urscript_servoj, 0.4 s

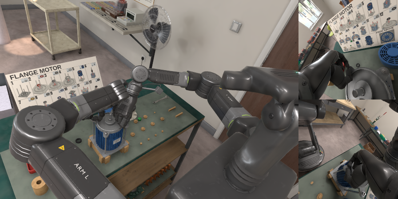R joints 89 30 -86 87 121 -75 -63, 434 -46 1044, 1 -1 -100, -44 90 -1, 0, tips 17 35 106, 19 56 107, 6 43 70, -10 41 62, -22 40 56. L joints 105 15 -107 92 68 -88 109, 531 55 1043, 0 0 -100, -86 -52 0, 0, tips 17 -35 106, 20 -55 107, 7 -44 69, -10 -40 61, -21 -40 55. Torso joints 348. Base. Camera -4 337 1664, 52 -59 -62, -64 -75 17
servoj([1.5578, 0.5300, -1.4984, 1.5140, 2.1032, -1.3139, -1.0984]) # right
rq_move(255) # right
set_thumb([0.017, 0.035, 0.106]) # right
set_index([0.019, 0.056, 0.107]) # right
set_middle([0.006, 0.043, 0.070]) # right
set_ring([-0.010, 0.041, 0.062]) # right
set_little([-0.022, 0.040, 0.056]) # right
servoj([1.8324, 0.2665, -1.8661, 1.5986, 1.1898, -1.5293, 1.8960]) # left
rq_move(255) # left
set_thumb([0.017, -0.035, 0.106]) # left
set_index([0.020, -0.055, 0.107]) # left
set_middle([0.007, -0.044, 0.069]) # left
set_ring([-0.010, -0.040, 0.061]) # left
set_little([-0.021, -0.040, 0.055]) # left
set_torso([0.348])
set_base([0.000, 0.000, 0.0000])

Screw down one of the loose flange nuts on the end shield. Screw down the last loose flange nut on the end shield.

servoj([1.7836, 0.6906, -1.8171, 1.8677, 1.7635, -0.7725, -0.1236]) # right
set_thumb([0.019, 0.040, 0.104]) # right
set_index([0.020, 0.051, 0.105]) # right
set_middle([0.007, 0.044, 0.068]) # right
set_ring([-0.010, 0.041, 0.061]) # right
set_little([-0.021, 0.040, 0.055]) # right
servoj([1.8112, 0.4921, -1.8645, 1.7208, 1.1538, -1.0277, 1.1638]) # left
set_thumb([0.018, -0.044, 0.101]) # left
set_index([0.021, -0.045, 0.102]) # left
set_middle([0.007, -0.044, 0.066]) # left
set_ring([-0.010, -0.041, 0.058]) # left
set_little([-0.021, -0.040, 0.052]) # left
set_torso([0.354])
set_base([0.000, 0.000, -0.0006])
